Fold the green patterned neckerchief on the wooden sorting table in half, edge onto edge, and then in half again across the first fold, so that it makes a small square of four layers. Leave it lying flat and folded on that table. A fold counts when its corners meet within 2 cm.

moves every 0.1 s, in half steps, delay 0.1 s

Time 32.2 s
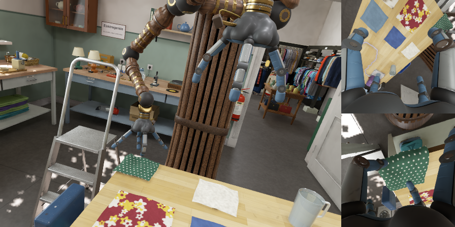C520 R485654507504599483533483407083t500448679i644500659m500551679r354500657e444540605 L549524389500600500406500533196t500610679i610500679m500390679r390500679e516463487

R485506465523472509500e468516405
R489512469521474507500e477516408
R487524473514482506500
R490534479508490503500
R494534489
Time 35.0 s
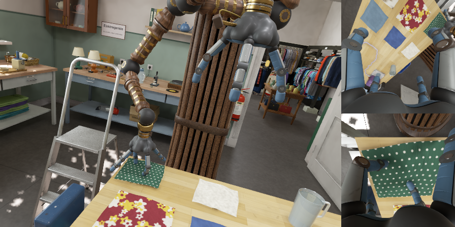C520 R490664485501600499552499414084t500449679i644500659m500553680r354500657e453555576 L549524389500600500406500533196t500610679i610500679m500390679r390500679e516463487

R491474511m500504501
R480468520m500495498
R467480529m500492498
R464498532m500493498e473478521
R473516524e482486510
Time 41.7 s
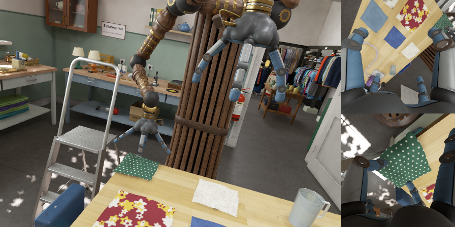C520 R488649502497599486493486401083t500448679i644500659m500551679r354500657e459549606 L549524389500600500406500533196t500610679i610500679m500390679r390500679e516463487

hold
R503504511497500500500
R503508523490502499500
R501516541482504498500
R501524555476506498500
R502532559472508497500e515458578
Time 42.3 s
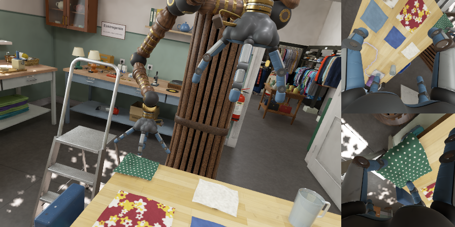C520 R488651508497597477491477403083t500449679i644500659m500551679r354500657e460543618 L549524388500600500406500533196t500610679i610500679m500390679r390500679e516463487

R504538555467508496500e531462577
R503544542466508497500e550476568
R501546527466510497500e569492553
R503552509465510496500
R500554494468508496500
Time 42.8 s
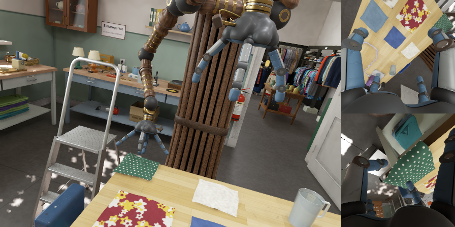C520 R488663517497587450481450415083t500449679i644500659m500551679r354500657e476539634 L549524389500600500406500533196t500610679i610500679m500390679r390500679e516463486

R499542473479504498500
R493528456492502500500
R492512455
R492502466500500500500
R496498473
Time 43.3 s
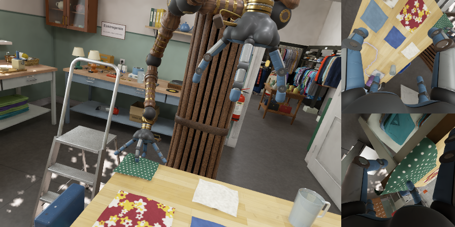C520 R487671508497579439478440423083t500449679i644500659m500551679r354500657e481546628 L549524388500600500406500533196t500610679i610500679m500390679r390500679e516463486

R499496479
R500496489
hold
hold
hold
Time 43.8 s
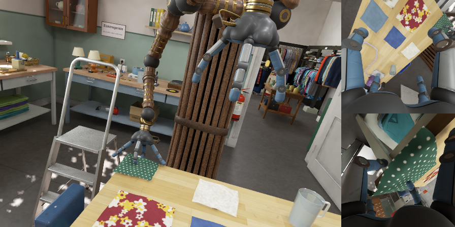C520 R486670504497579439478440423083t500449679i644500659m500551679r354500657e480547626 L549524389500600500406500533196t500610679i610500679m500390679r390500679e516463486

R503496503t500503500i502500498m500497500
R506494506500500503500t500506500m500494500
R504494507
R504492507500500503500t500506500m500494500
R504492507t500506500m500494500
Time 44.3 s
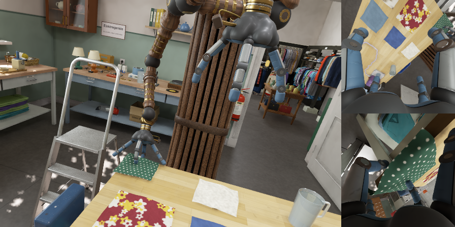C520 R486670505496579439479440423072t500454679i643500660m500546679r354500657e482546627 L549524389500600500406500533196t500610679i610500679m500390679r390500679e516463486

R504494507500500503500t500506500m500494500
R506494506t500506500m500494500
R506494506t500506500m500494500
R506494506500500503500t500505500m500494500
R504494504t500506500m500494500
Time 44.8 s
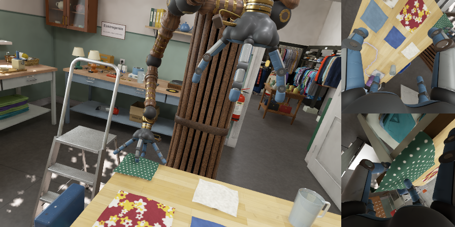C520 R487668507494579439480440423054t500463679i643500660m500537679r354500657e484545629 L549524389500600500406500533196t500610679i610500679m500390679r390500679e516463486

R503494506500500503500t500506500m500494500
R504494507t500501500m500494500
R504494507501500501500m500494500
R503494506m500494500
R503494506500500503500m500494500
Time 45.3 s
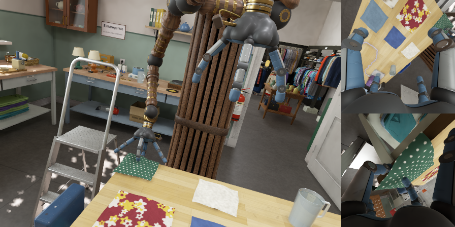C520 R487667508493580440481440422042t500467679i643500660m500529679r354500657e485545631 L549524389500600500406500533196t500610679i610500679m500390679r390500679e516463486

R504494504m500494500
R504494504500500503500m500494499
R504496504m500493499
R504496507500500503500m500494500
R504496507m500495500
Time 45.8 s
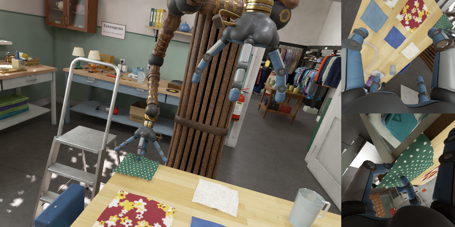C520 R487666509491580440483440422034t500467679i643500660m500520679r354500657e488544632 L549524389500600500406500533196t500610679i610500679m500390679r390500679e516463486

R503494506500502503500m500495500
R504496504m500494500
R506496506501500501500m500494500
R504496507503500503500m500494500
R503498506m500493499
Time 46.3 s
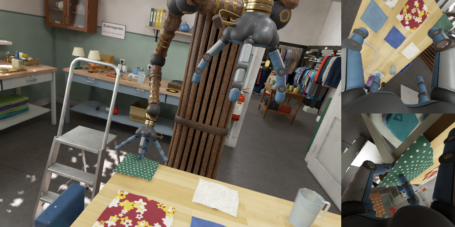C520 R488665511489580441483440422026t500467679i643500660m500512680r354500657e490543634 L549524389500600500406500533196t500610679i610500679m500390679r390500679e516463486

R503500506500500503500m500493501e497500500
Rm500493501e496500499
Rt500501500m500493500
R503498500t500507497i501500499m500490492r502500502
Rt500503500i503500497m500498499r501500500
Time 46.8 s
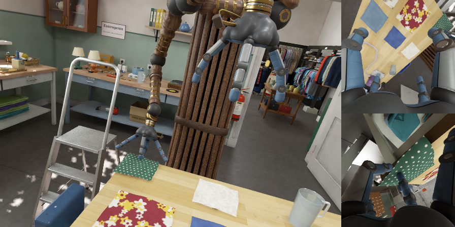C520 R488665511488580441484440422017t500467679i643500660m500504681r354500657e490543634 L549524389500600500406500533196t500610679i610500679m500390679r390500679e516463486

Rt500505500m500499500
Rm500503503
Rt500505500r497500497
Rt500505500
Rt500505500
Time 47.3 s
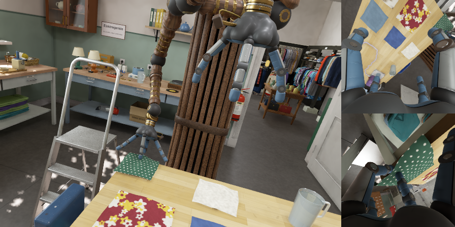C520 R488665511488580441484440422008t500474679i643500661m500502680r359500662e490543634 L549524389500600500406500533196t500610679i610500679m500390679r390500679e516463486

Rt500505500
Rt500505500
Rt500505500
Rt500506500m500501501
Rt500506500
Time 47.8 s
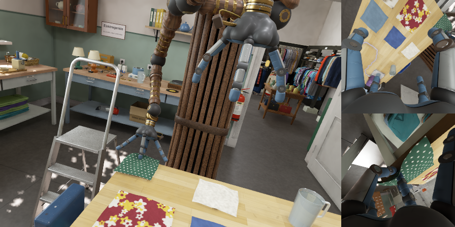C520 R488665511488580441484440422002t500481679i643500661m500502680r359500662e490543634 L549524389500600500406500533196t500610679i610500679m500390679r390500679e516463486

Rt500506499
Rt500507499
Rt500508499
Rt500508496i503500497m500490495r496500496
Rt500516490i499500500m500475485r499500499
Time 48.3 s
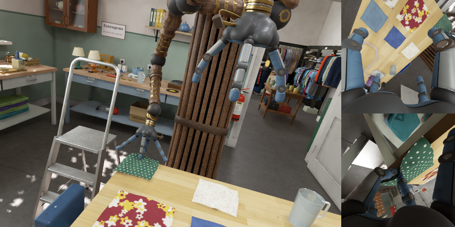C520 R488665511488580441484440422000t500487681i643500661m500506682r359500662e490543634 L549524389500600500406500533196t500610679i610500679m500390679r390500679e516463486

Rt500511493i497500502m500481490r501500501
Ri498500502m500483491r501500501
R503496500m500483491r501500500
R501484499507500499500t500513493i502500498m500481490r501500501
R499470493514500497500t500514492i501500499m500480489r501500501
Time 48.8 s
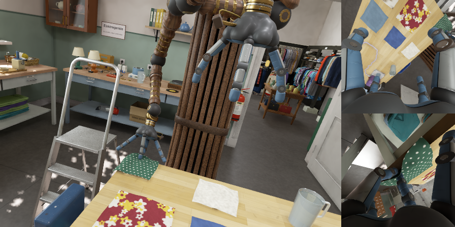C520 R488664511488580442484441421000t500486680i637500665m500504681r362500664e488543634 L549524389500600500406500533196t500610679i610500679m500390679r390500679e516463486

R497460483524500496500t500515492m500478488r504500503
R496456473531500495500t500515491i501500499m500477486r502500502
R496456465535500493500t500516491m500476486
R496462459538500493500t500517490i501500499m500475485r502500501
R496470453538500493500t500518489m500474484e467544409
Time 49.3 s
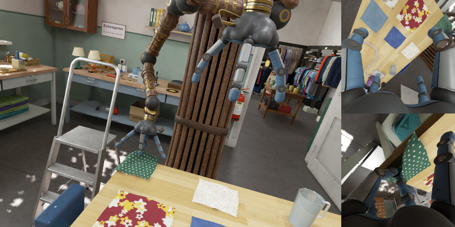C520 R486654505493593464482463409000t500486680i632500669m500504681r364500666e471546621 L549524389500600500406500533196t500610679i610500679m500390679r390500679e516463486

R495474452538500493500t500519489i502500498m500472483r503500502
R495480452540500492500t500519488m500471481r505500503
R493486450540500492500t500520488i503500498m500469480r506500504
R493492450538500493500t500521487i504500497m500468479r506500504
R492498452537500495500i503500498m500467478r506500503
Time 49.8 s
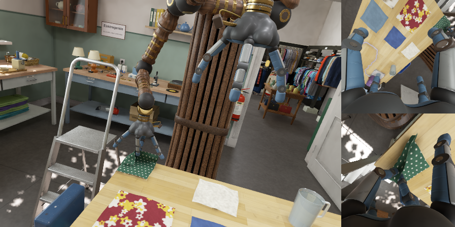C520 R484649493500600498481498402000t500487680i630500671m500504681r371500670e474561593 L549524389500600500406500533196t500610679i610500679m500390679r390500679e516463487

R493502453535500496500t500522486m500465477
R495504458533502496500i501500499m500464476r504500502
R497504466527502496500t500523485m500463475r506500503e570526394
R499506476521500499500t500524484m500463474r506500503e557516415
R497508483517500500500t500525484i502500499m500462473r506500503
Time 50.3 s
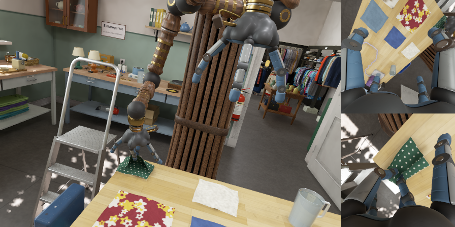C520 R482650483506596527481527406000t500487680i627500672m500504681r379500674e491569566 L549524388500600500406500533196t500610679i610500679m500390679r390500679e515463487

R497508486516500499500
R500508486516500499500i502500498
R503512486517500500500r502500501e611492402
R504514484520500500500i499500500e595482392
R500512480520500500500i495500503e570474389
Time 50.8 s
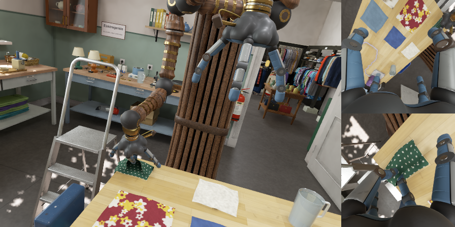C520 R481653479510591541482542411000t500487680i628500671m500504681r384500677e515569543 L549524389500600500406500533196t500610679i610500679m500390679r390500679e515463487

R497512477518498499500i493500504e547468389
R496518479520498500500e529460384
R496524482523500500500e508452377
R497522483521498499500i497500501e488454391
R499518487516498499500
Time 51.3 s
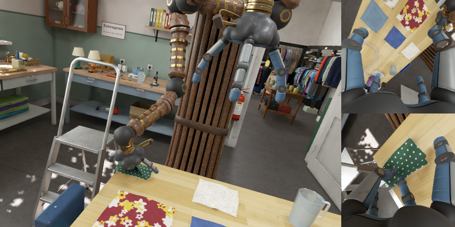C520 R481658474513580558484560422000t500487680i621500675m500504681r384500677e520558513 L549524388500600500406500533196t500610679i610500679m500390679r390500679e515463487

R499516493511498500500i497500501
R500516497508500500500i496500501
R500510500506500500500
Ri498500501
hold
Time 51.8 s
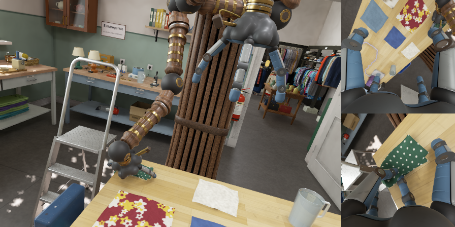C520 R480662473514574566486568428000t500487680i616500677m500504681r384500677e514554504 L549524389500600500406500533196t500610679i610500679m500390679r390500679e515463487

hold
hold
hold
hold
R504496501
hold
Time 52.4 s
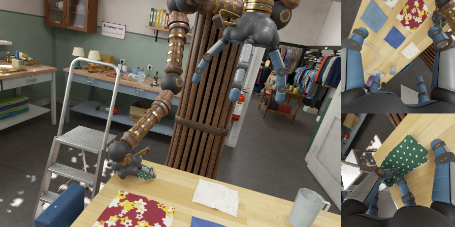C520 R480662473513574566486567427000t500487680i616500677m500504681r384500677e514554504 L549524389500600500406500533196t500610679i610500679m500390679r390500679e515463487

R504498504
hold
hold
hold
R496494504500502500500
R491494508500504500500
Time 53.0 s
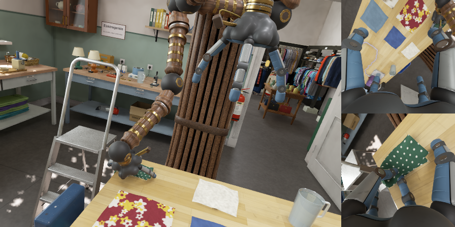C520 R480662473514574566485567427000t500487680i616500677m500504681r384500677e514554504 L549524389500600500406500533196t500610679i610500679m500390679r390500679e515463487

R489496511500506500500
R487496510499506501500
R489498508499506501500
R491502508500504500500
R496500507
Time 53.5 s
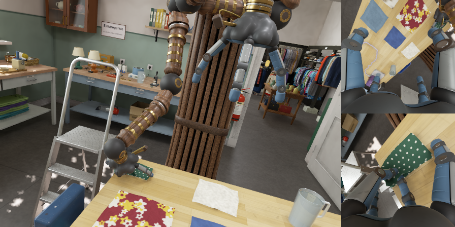C520 R477662475517575564481567428000t500487680i616500677m500504681r384500677e512555505 L549524389500600500406500533196t500610679i610500679m500390679r390500679e515463487

R500498503
hold
hold
hold
R504496504t500522486i502500499m500465476r498500499
R503494506t500513491i513500493m500485490r487500493
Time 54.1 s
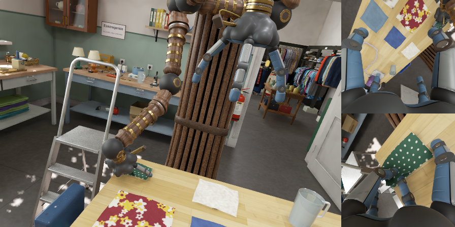C520 R476662475517574565481567428000t500487680i616500677m500504681r384500677e512555506 L549524389500600500406500533196t500610679i610500679m500390679r390500679e515463487

R504492507t500501497i524500485m500506498r483500491
R504492507t500495499i522500486m500511497r479500487
R504492510t500494501i516500489m500516498r483500488
R504490510t500494502i509500493m500513499r487500490
R504492510t500498501i506500495m500506501r491500493
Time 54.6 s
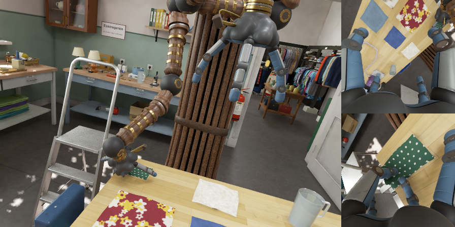C520 R476660477517574565481567428013t500483679i641500662m500515678r360500663e514556508 L549524389500600500406500533196t500610679i610500679m500390679r390500679e515463487

R504494504
R500492483m500498500
R495492463497498500500
R495488469490488499500
R497484483480478497500
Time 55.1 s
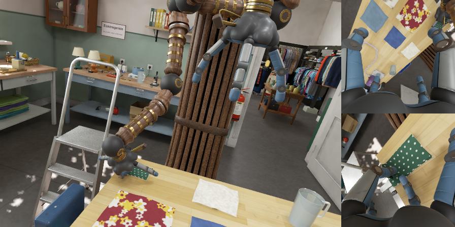C520 R475659472516576564483566426017t500482679i645500658m500518679r355500659e514555506 L549524389500600500406500533196t500610679i610500679m500390679r390500679e515463487

R503478497475474497500r498500498
R506472506472474497500e538532575
R506470509473474496500e525532579
R503472509475474497500e504530581
R500476508475474497500
